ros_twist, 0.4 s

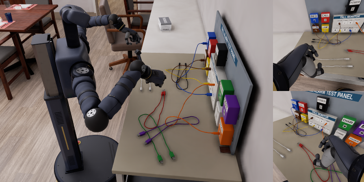R 437 -247 225, 4 50 -86, 100 -7 0, 14, tips 17 26 106, 17 67 108, 7 43 75, -10 40 66, -21 39 60. L 437 247 223, 3 -50 -87, -100 -7 1, 14, tips 17 -26 107, 18 -68 108, 6 -44 74, -10 -40 66, -21 -39 59. Base. Camera 113 -1310 941, 17 80 -57, 97 -23 -4

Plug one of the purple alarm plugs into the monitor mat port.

right_twist: {linear: {x: 0.000, y: 0.000, z: 0.000}, angular: {x: 0.00, y: 0.00, z: 0.00}}
right_gripper: {position: 0.014}
right_thumb: {thumb_x: 0.000, thumb_y: 0.000, thumb_z: 0.000}
right_index: {index_x: 0.000, index_y: 0.000, index_z: 0.000}
right_middle: {middle_x: 0.000, middle_y: 0.000, middle_z: 0.000}
right_ring: {ring_x: 0.000, ring_y: 0.000, ring_z: 0.000}
right_little: {little_x: 0.000, little_y: 0.000, little_z: 0.000}
left_twist: {linear: {x: 0.000, y: 0.000, z: 0.000}, angular: {x: 0.00, y: 0.00, z: 0.00}}
left_gripper: {position: 0.015}
left_thumb: {thumb_x: 0.000, thumb_y: 0.000, thumb_z: 0.000}
left_index: {index_x: 0.000, index_y: 0.000, index_z: 0.000}
left_middle: {middle_x: 0.000, middle_y: 0.000, middle_z: 0.000}
left_ring: {ring_x: 0.000, ring_y: 0.000, ring_z: 0.000}
left_little: {little_x: 0.000, little_y: 0.000, little_z: 0.000}
cmd_vel: {linear: {x: 0.000, y: 0.000}, angular: {z: -0.157}}
